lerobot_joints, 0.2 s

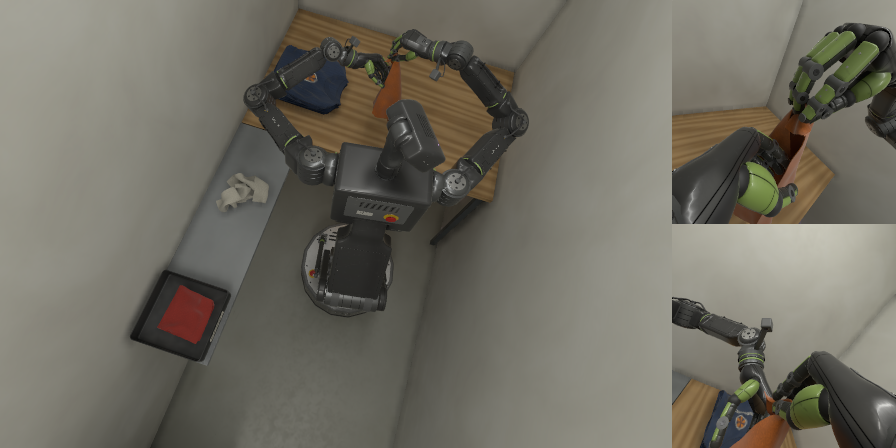R joints 95 38 -60 107 96 -49 7, 454 19 503, 22 52 -82, 32 76 57, 0, tips 15 39 125, 22 51 126, 3 46 125, -13 47 122, -28 49 110. L joints 81 47 -65 103 120 -53 36, 436 23 402, -48 -70 -53, -83 56 0, 18, tips 15 -30 124, 21 -63 125, 4 -64 125, -13 -64 121, -28 -66 109. Torso joints 443. Base. Camera -520 140 1412, 36 -2 -93, 14 -99 7
{"right_j1.pos": 94.7, "right_j2.pos": 38.3, "right_j3.pos": -59.7, "right_j4.pos": 106.8, "right_j5.pos": 96.4, "right_j6.pos": -49.1, "right_j7.pos": 7.4, "right_grip.pos": 0, "right_thumb_x.pos": 15.3, "right_thumb_y.pos": 38.8, "right_thumb_z.pos": 124.8, "right_index_x.pos": 21.5, "right_index_y.pos": 51.2, "right_index_z.pos": 125.9, "right_middle_x.pos": 2.5, "right_middle_y.pos": 45.9, "right_middle_z.pos": 125.0, "right_ring_x.pos": -12.8, "right_ring_y.pos": 46.7, "right_ring_z.pos": 122.0, "right_little_x.pos": -27.7, "right_little_y.pos": 49.3, "right_little_z.pos": 109.6, "left_j1.pos": 81.4, "left_j2.pos": 46.7, "left_j3.pos": -64.5, "left_j4.pos": 103.2, "left_j5.pos": 120.5, "left_j6.pos": -52.7, "left_j7.pos": 35.9, "left_grip.pos": 19, "left_thumb_x.pos": 14.7, "left_thumb_y.pos": -30.1, "left_thumb_z.pos": 124.0, "left_index_x.pos": 21.0, "left_index_y.pos": -62.7, "left_index_z.pos": 125.2, "left_middle_x.pos": 4.1, "left_middle_y.pos": -63.6, "left_middle_z.pos": 125.2, "left_ring_x.pos": -12.9, "left_ring_y.pos": -63.7, "left_ring_z.pos": 121.1, "left_little_x.pos": -27.8, "left_little_y.pos": -66.1, "left_little_z.pos": 109.4, "t1.pos": 443.5, "forward.pos": 0.0, "left.pos": 0.0, "turn_left.pos": 0.0}

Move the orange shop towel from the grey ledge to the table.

{"right_j1.pos": 94.7, "right_j2.pos": 38.3, "right_j3.pos": -59.7, "right_j4.pos": 106.8, "right_j5.pos": 96.4, "right_j6.pos": -49.1, "right_j7.pos": 7.5, "right_grip.pos": 0, "right_thumb_x.pos": 19.8, "right_thumb_y.pos": 75.6, "right_thumb_z.pos": 105.4, "right_index_x.pos": 18.6, "right_index_y.pos": 28.9, "right_index_z.pos": 114.8, "right_middle_x.pos": 5.0, "right_middle_y.pos": 37.0, "right_middle_z.pos": 119.5, "right_ring_x.pos": -12.8, "right_ring_y.pos": 46.6, "right_ring_z.pos": 122.0, "right_little_x.pos": -27.6, "right_little_y.pos": 49.7, "right_little_z.pos": 109.6, "left_j1.pos": 80.8, "left_j2.pos": 47.0, "left_j3.pos": -64.6, "left_j4.pos": 103.6, "left_j5.pos": 120.3, "left_j6.pos": -52.3, "left_j7.pos": 35.7, "left_grip.pos": 19, "left_thumb_x.pos": 14.8, "left_thumb_y.pos": -29.8, "left_thumb_z.pos": 124.0, "left_index_x.pos": 21.0, "left_index_y.pos": -62.9, "left_index_z.pos": 125.2, "left_middle_x.pos": 4.1, "left_middle_y.pos": -64.2, "left_middle_z.pos": 124.7, "left_ring_x.pos": -13.0, "left_ring_y.pos": -63.7, "left_ring_z.pos": 121.1, "left_little_x.pos": -27.8, "left_little_y.pos": -65.9, "left_little_z.pos": 109.4, "t1.pos": 443.5, "forward.pos": 0.1, "left.pos": -0.1, "turn_left.pos": 0.0}
